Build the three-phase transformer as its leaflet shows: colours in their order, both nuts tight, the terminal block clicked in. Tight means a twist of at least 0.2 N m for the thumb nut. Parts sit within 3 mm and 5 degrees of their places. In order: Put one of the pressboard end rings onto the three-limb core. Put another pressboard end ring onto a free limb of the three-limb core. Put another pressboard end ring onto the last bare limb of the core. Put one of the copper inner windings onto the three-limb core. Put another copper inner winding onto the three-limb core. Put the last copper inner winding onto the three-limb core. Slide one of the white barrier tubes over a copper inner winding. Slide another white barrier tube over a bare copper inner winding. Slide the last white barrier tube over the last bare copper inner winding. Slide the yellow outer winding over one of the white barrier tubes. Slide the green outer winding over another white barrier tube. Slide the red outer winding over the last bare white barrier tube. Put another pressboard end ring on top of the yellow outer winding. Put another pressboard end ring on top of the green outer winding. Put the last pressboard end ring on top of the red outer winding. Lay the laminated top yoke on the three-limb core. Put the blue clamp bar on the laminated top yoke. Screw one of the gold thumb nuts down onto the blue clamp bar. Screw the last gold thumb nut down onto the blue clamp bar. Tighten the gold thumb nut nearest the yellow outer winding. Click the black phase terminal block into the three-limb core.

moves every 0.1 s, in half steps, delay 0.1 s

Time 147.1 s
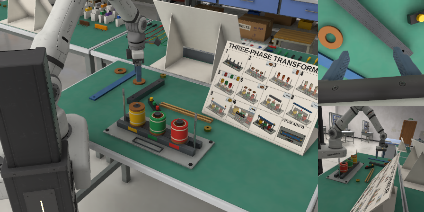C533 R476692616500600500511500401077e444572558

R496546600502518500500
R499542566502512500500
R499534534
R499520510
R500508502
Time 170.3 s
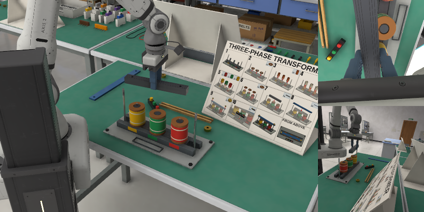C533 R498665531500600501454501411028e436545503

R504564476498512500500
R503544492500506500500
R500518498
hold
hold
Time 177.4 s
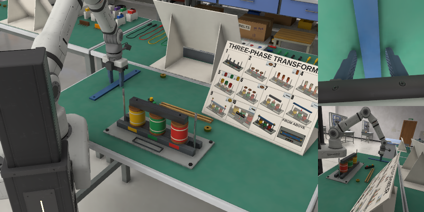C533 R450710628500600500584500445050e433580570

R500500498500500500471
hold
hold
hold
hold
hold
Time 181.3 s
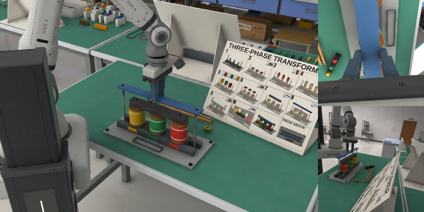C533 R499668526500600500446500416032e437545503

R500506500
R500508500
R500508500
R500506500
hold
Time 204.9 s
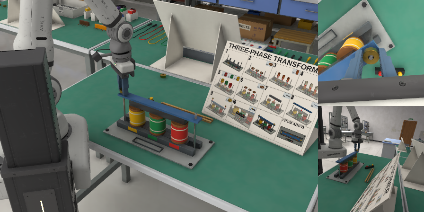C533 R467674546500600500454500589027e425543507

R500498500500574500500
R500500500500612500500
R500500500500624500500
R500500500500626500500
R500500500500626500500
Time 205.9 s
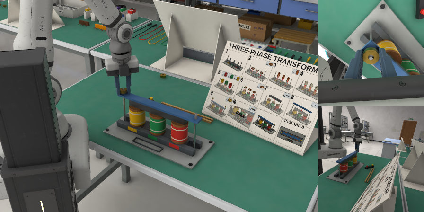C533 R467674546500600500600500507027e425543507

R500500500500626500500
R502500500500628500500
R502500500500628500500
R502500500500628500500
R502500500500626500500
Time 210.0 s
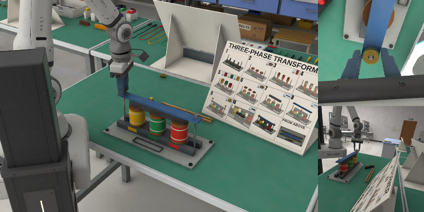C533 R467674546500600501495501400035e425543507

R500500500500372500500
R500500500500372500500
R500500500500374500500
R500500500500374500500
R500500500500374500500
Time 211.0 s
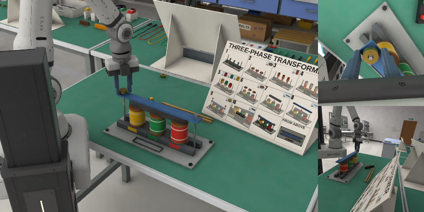C533 R467674546500600500583500556035e425543507

R500500500500374500500
R500500500500372498500
R500500500500372498500
R500500500500374500500
R500500500500400500482
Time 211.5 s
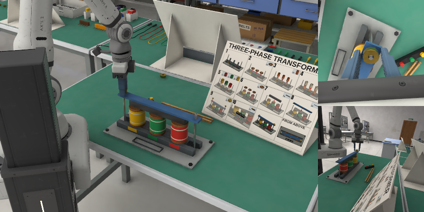C533 R467674546500600500486500599035e425543507

R500500500500446500500
hold
hold
R500498500500528500500
R500498500500574500500
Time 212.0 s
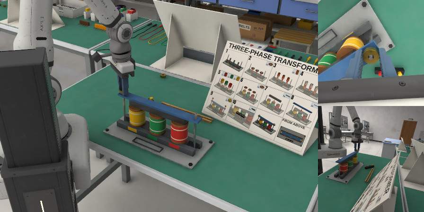C533 R467674546500600500454500589027e425543507

R500498500500612500500
R500498500500626500500
R500498500500626500500
R500498500500626500500
R500498500500626500500
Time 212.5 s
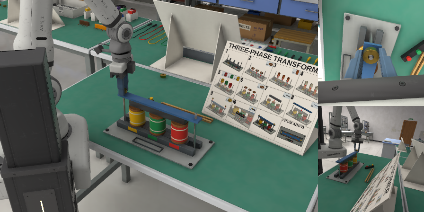C533 R467674546500600500548500588027e425543507

R500498500500628500500
R500498500500628500500
R500498500500628500500
R500498500500626500500
R500498502500626500500
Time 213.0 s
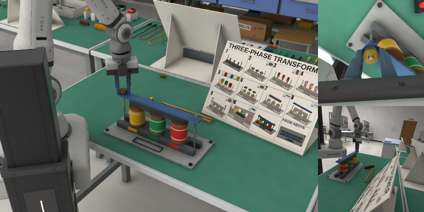C533 R467674546500600500600500496027e425543507

R502498500500626500500
R502498500500628498500
R502498500500628498500
R502500500500628500500
R502500500500626500500
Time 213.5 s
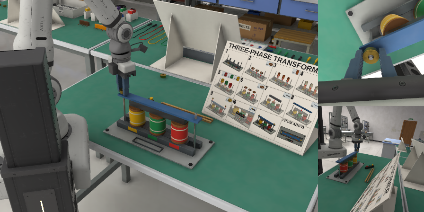C533 R467674546500600500530500405027e425543507

R502500500500626500500
R502500500500626498500
R502498500500628498500
R502498500500628500500
R502498500500628500500
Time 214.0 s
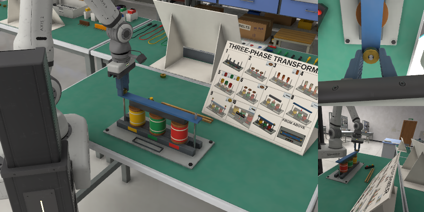C533 R467674546500600500428500430027e425543507

R502498500500626500500
R502498498500626500500
R502498498500626500500
R500498498500628500500
R500498498500600500500
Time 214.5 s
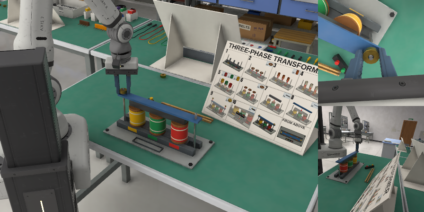C533 R467674546500600500406500533027e425543507

R500498498500554500500
hold
hold
hold
R500498498500498500514
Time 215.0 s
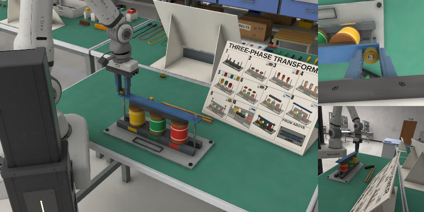C533 R467674546500600500416500554027e425543507

R500498498500498500508
hold
R500500500500500500500
R500500502500476500500
R500500500500430500500
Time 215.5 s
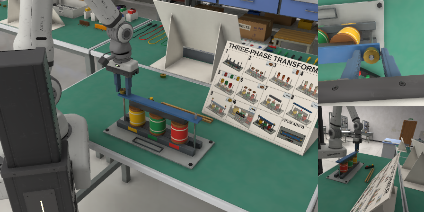C533 R467674546500600500413500550035e425543507

R500500500500394500500
R500500500500382500500
R500500500500380500500
R500500500500380500500
R500500500500380500500
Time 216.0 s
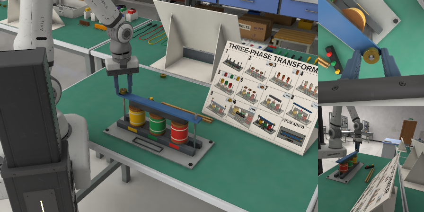C533 R467674546500600500411500455035e425543507

R500500500500380500500
R500500500500380500500
R500500500500380500500
R500500500500406500482
R500500500500450500500
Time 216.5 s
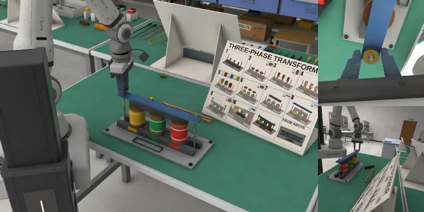C533 R467674546500600500489500401033e425543507

hold
hold
R500500500500524500500
R500500500500564500500
R500500500500596500500
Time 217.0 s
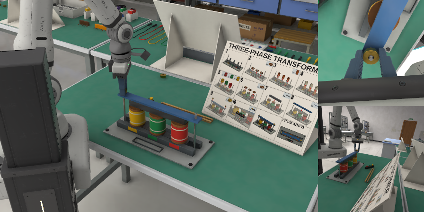C533 R467674546500600500477500403027e425543507

R500500500500606500500
R500500500500608500500
R500500500500608500500
R500500500500610500500
R500500500500610500500
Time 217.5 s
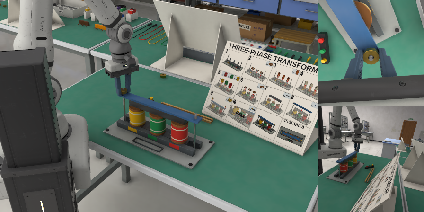C533 R467674546500600500408500461027e425543507

R500500502500608500500
R500500502500608500500
R500500502500586500500
R502500502500546500500
hold
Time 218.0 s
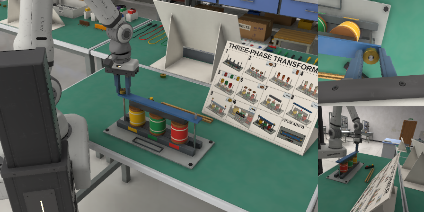C533 R467674546500600500407500537027e425543507

hold
R502500502500500500515
R502500502500500500511
hold
hold
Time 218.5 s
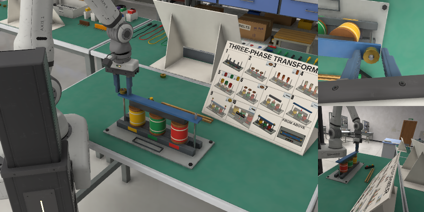C533 R467674546500600500407500537038e425543507

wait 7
R500500498
hold
hold
hold
R500484502500498500500
R501468508500494500508
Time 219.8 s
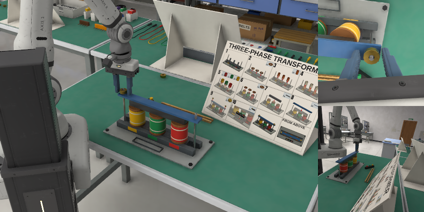C533 R468674546500600500407500536038e425543506

R510454529500480500500
R520454554500462500500
R530472583500442500500
R536496603500426500500
R541520618500418500500
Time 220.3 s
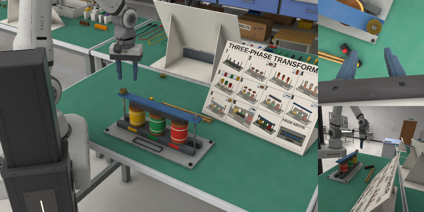C533 R474666565500600500400500491046e427544511

R544534622500414500500
R545542620502414500500
R543546620502414500500
R543548620502414500500
R543548620500414500500
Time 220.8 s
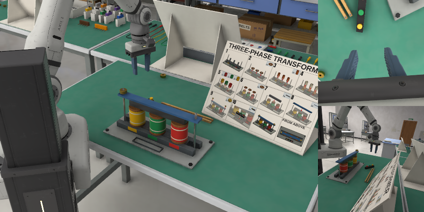C533 R484677595500600500433500426046e442556536

R545546620502414500500
R543546620502414500500
R543546620502414500500
R545548620502414500500
R545548620502414500500
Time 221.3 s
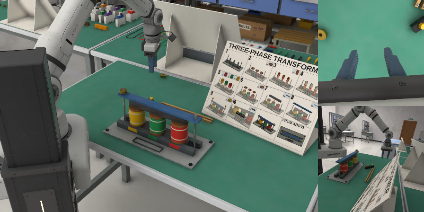C533 R494687622499600500495500400046e453577557

R543548616502418498500
R536550601502428498500
R530550581502442500500
R520544550502464500500
R512532525502482498500
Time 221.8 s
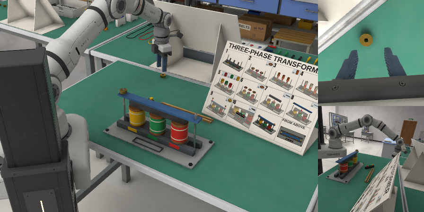C533 R502700646499600500550500414046e459603572

R503516508
hold
R500502500500500500500
hold
hold
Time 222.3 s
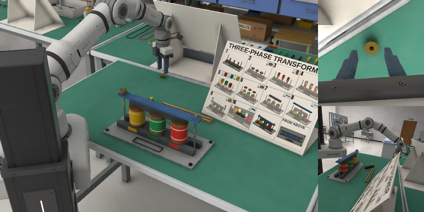C533 R502702646500600500552500414046e459605573

R502506498
R502516498
R502528498
R502536500
R502530500
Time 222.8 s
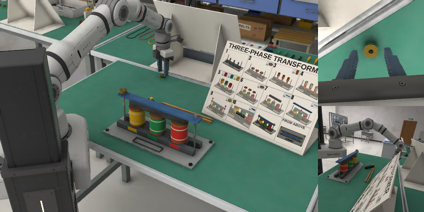C533 R503707646500600500552500414046e460608574

R502520500
R500508500
hold
hold
R500500500500500500471
hold
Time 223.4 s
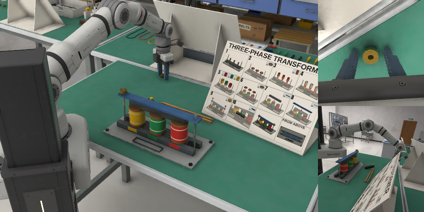C533 R503709646500600500552500414046e460610574

hold
R500498500
hold
hold
hold
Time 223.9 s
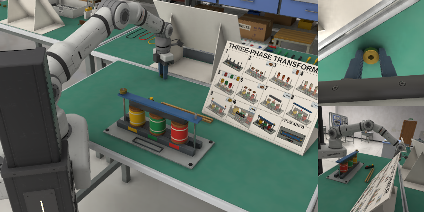C533 R503709646500600500552500414027e460610574

hold
R502484494500496500500
R504468480500490500500
R510450447500476500500
R515446413500460500500
R523446387500446500500
R524452374500438500500
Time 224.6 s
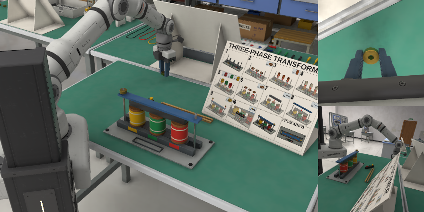C533 R505700634500600501568501427027e461592565

R525456368498436502500
R525456368498436500500
R527456368498436500500
R525458368498434500500
R525458368498434500500
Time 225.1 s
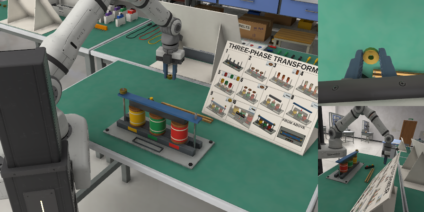C533 R512689601500600501597500474027e461572545

R527458368498436500500
R527456368498436500500
R527456368498436500500
R525456368498434500500
R525456368498434500500
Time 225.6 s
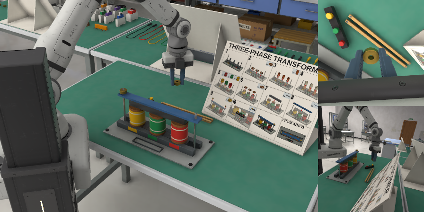C533 R519677565500600501593499536027e459559525

R527458368498436500500
R527458368498436500500
R527456368498436500500
R527456368498436500500
R527460368498436500500
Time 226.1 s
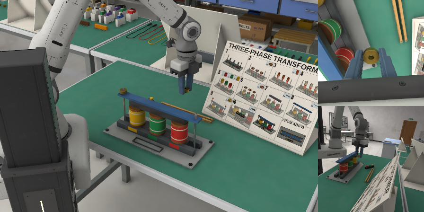C533 R525667535500600501564499577027e454552507

R526470370498436500500
R523492387498446502500
R519516413498458502500
R512530449500474500500
R506530476500488500500
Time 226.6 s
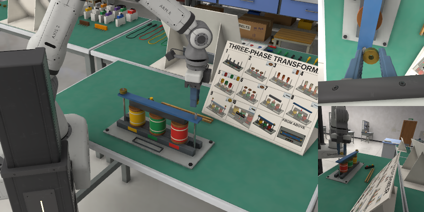C533 R530665507499600501523500597027e456552498

R500518494
R502508500
hold
hold
hold
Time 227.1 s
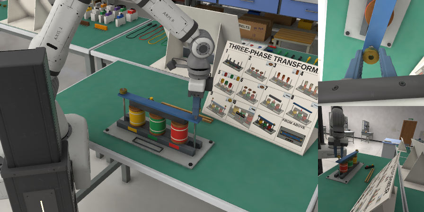C533 R531668506500600501520499598027e458553498

R500502502
R498504502
R498508502
R500508500
R500510500
